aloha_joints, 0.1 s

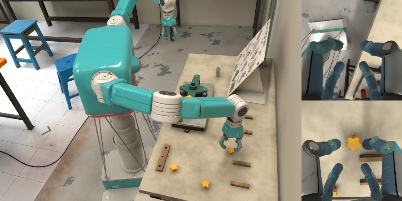R joints 94 66 -109 78 -69 67 -89, 530 -401 68, -2 0 -100, 38 -92 0, 50, tips 0 -31 123, 31 0 123, 0 32 123, -31 0 123. L joints 103 93 -87 130 -69 85 96, 338 323 212, -1 0 -100, 77 63 -1, 41, tips 0 27 123, 27 0 123, 0 -27 123, -27 0 124. Torso joints 395. Base. Camera 290 -1119 983, -7 75 -66, 99 -2 -13
[1.800, 1.618, -1.510, 2.270, -1.200, 1.477, 1.670, 0.32, 0.000, 0.027, 0.123, 0.027, 0.000, 0.123, 0.000, -0.027, 0.123, -0.027, 0.000, 0.124, 1.638, 1.154, -1.894, 1.369, -1.200, 1.162, -1.556, 0.39, 0.000, -0.031, 0.123, 0.031, 0.000, 0.123, 0.000, 0.032, 0.123, -0.031, 0.000, 0.123, 0.395, 0.000, 0.000, 0.000]

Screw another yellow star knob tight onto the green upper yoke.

[1.800, 1.618, -1.510, 2.270, -1.200, 1.477, 1.670, 0.33, 0.000, 0.027, 0.124, 0.028, 0.000, 0.123, 0.000, -0.027, 0.123, -0.027, 0.000, 0.123, 1.627, 1.158, -1.889, 1.373, -1.216, 1.146, -1.609, 0.39, 0.000, -0.032, 0.123, 0.031, 0.000, 0.123, 0.000, 0.032, 0.123, -0.031, 0.000, 0.123, 0.395, 0.000, 0.000, 0.000]
